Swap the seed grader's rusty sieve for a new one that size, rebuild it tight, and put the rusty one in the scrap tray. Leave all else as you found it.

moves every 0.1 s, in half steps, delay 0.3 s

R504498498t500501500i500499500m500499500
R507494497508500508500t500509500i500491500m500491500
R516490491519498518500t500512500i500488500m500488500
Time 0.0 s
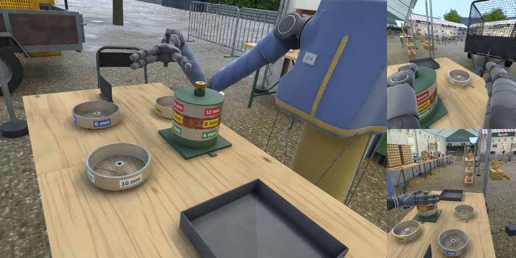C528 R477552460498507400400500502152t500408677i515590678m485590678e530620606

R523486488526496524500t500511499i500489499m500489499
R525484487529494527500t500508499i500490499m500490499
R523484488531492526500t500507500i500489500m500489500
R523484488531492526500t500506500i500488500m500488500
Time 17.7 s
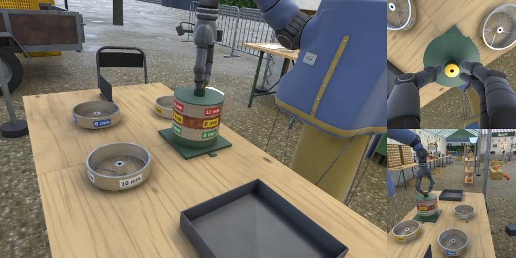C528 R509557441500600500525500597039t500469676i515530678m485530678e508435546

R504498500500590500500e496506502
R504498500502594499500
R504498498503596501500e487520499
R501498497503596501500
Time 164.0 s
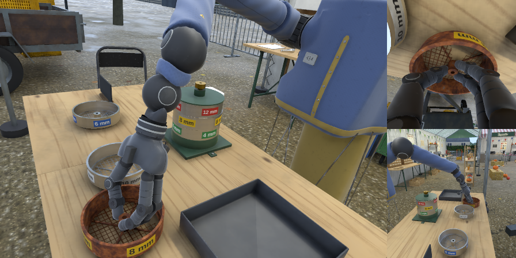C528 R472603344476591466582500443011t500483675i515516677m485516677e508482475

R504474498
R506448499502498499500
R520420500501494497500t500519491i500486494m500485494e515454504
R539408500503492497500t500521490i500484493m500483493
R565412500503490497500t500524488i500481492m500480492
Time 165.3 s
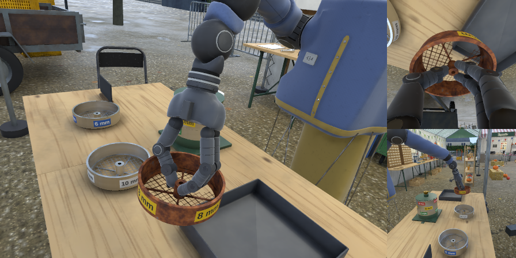C528 R502578345485593466589497454009t500484675i515516677m485516677e515462478

R598524501502490495500e508514479
R577526502502492495500e505518481
R551522502501494497500e500518485
R524512500e499514492
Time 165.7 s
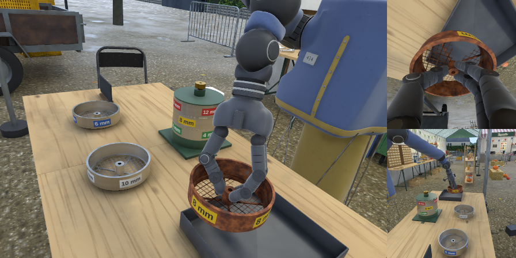C528 R526581345491594466592495461009t500484675i515516677m485516677e518461476

Re498508496
hold
hold
R506496489
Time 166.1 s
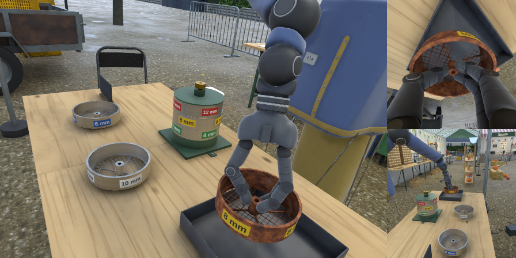C528 R538587345494594467593493465009t500484675i515516677m485516677e519463472

R512496477
R516498471
R512496473
R507496486
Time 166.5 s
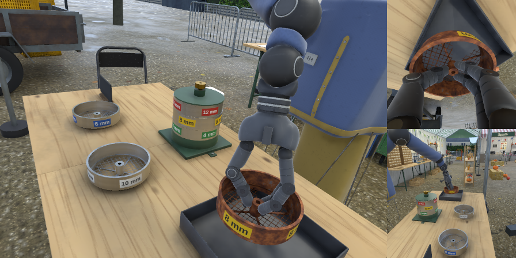C528 R538586343494594467593493465009t500484675i515516677m485516677e519463472

hold
hold
hold
hold
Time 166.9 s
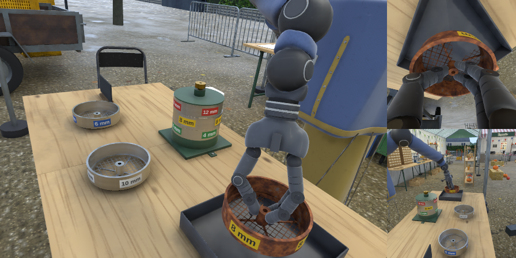C528 R540587339494594467593493465009t500484675i515516677m485516677e522465467

R503518501498500496500e492518497
R503542503499500494500e484534494
R503556503e484544489
R503558501e488542488
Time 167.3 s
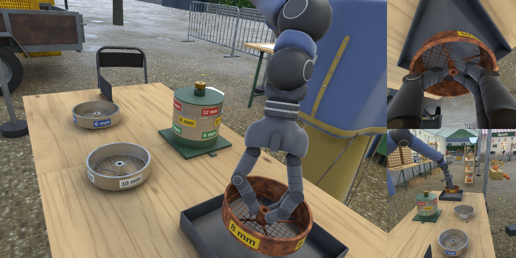C528 R540587339495594466593493465009t500484675i515516677m485516677e522465467

R503548501e493536488
R503530501t500518492i500484493m500483493e494524492
R503514501t500506498i500494498m500494498
R501504502t500499500i500501500m500501500
